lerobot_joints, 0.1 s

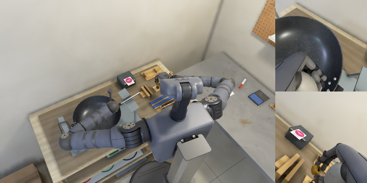R joints 59 56 -86 107 16 -33 66, 582 -184 154, 30 15 -94, 88 33 33, 14, tips 14 30 124, 24 62 127, 6 57 123, -10 43 56, -22 41 51. L joints 53 67 -74 135 37 -76 151, 453 214 204, 34 -57 -75, -44 -80 41, 0, tips 21 -44 81, 17 -48 125, 6 -44 74, -10 -40 66, -22 -39 60. Torso joints 772. Base. Camera -412 401 1478, 57 -24 -78, -36 -93 2
{"right_j1.pos": 59.3, "right_j2.pos": 56.0, "right_j3.pos": -85.6, "right_j4.pos": 106.5, "right_j5.pos": 16.5, "right_j6.pos": -33.2, "right_j7.pos": 65.9, "right_grip.pos": 15, "right_thumb_x.pos": 14.3, "right_thumb_y.pos": 30.1, "right_thumb_z.pos": 123.8, "right_index_x.pos": 24.5, "right_index_y.pos": 61.5, "right_index_z.pos": 127.0, "right_middle_x.pos": 5.5, "right_middle_y.pos": 57.3, "right_middle_z.pos": 123.2, "right_ring_x.pos": -10.4, "right_ring_y.pos": 42.6, "right_ring_z.pos": 55.8, "right_little_x.pos": -21.8, "right_little_y.pos": 41.4, "right_little_z.pos": 50.8, "left_j1.pos": 53.4, "left_j2.pos": 67.2, "left_j3.pos": -74.0, "left_j4.pos": 135.2, "left_j5.pos": 36.8, "left_j6.pos": -76.4, "left_j7.pos": 150.6, "left_grip.pos": 0, "left_thumb_x.pos": 21.0, "left_thumb_y.pos": -44.4, "left_thumb_z.pos": 80.5, "left_index_x.pos": 17.5, "left_index_y.pos": -48.2, "left_index_z.pos": 124.7, "left_middle_x.pos": 6.3, "left_middle_y.pos": -43.6, "left_middle_z.pos": 74.3, "left_ring_x.pos": -9.8, "left_ring_y.pos": -40.1, "left_ring_z.pos": 66.2, "left_little_x.pos": -22.0, "left_little_y.pos": -38.7, "left_little_z.pos": 59.6, "t1.pos": 772.2, "forward.pos": 0.0, "left.pos": 0.0, "turn_left.pos": 0.0}

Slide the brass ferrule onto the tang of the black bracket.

{"right_j1.pos": 51.6, "right_j2.pos": 58.8, "right_j3.pos": -78.4, "right_j4.pos": 109.5, "right_j5.pos": 10.8, "right_j6.pos": -20.0, "right_j7.pos": 72.7, "right_grip.pos": 0, "right_thumb_x.pos": 17.4, "right_thumb_y.pos": 46.1, "right_thumb_z.pos": 118.9, "right_index_x.pos": 22.0, "right_index_y.pos": 47.2, "right_index_z.pos": 121.8, "right_middle_x.pos": 5.6, "right_middle_y.pos": 54.9, "right_middle_z.pos": 122.1, "right_ring_x.pos": -10.5, "right_ring_y.pos": 42.2, "right_ring_z.pos": 55.8, "right_little_x.pos": -21.2, "right_little_y.pos": 41.0, "right_little_z.pos": 51.0, "left_j1.pos": 53.4, "left_j2.pos": 67.1, "left_j3.pos": -74.1, "left_j4.pos": 135.1, "left_j5.pos": 36.8, "left_j6.pos": -76.6, "left_j7.pos": 150.7, "left_grip.pos": 0, "left_thumb_x.pos": 20.9, "left_thumb_y.pos": -44.3, "left_thumb_z.pos": 80.5, "left_index_x.pos": 17.5, "left_index_y.pos": -48.1, "left_index_z.pos": 124.8, "left_middle_x.pos": 6.3, "left_middle_y.pos": -44.0, "left_middle_z.pos": 74.4, "left_ring_x.pos": -9.8, "left_ring_y.pos": -40.1, "left_ring_z.pos": 66.1, "left_little_x.pos": -22.2, "left_little_y.pos": -39.1, "left_little_z.pos": 60.4, "t1.pos": 772.1, "forward.pos": 0.0, "left.pos": 0.0, "turn_left.pos": 0.0}
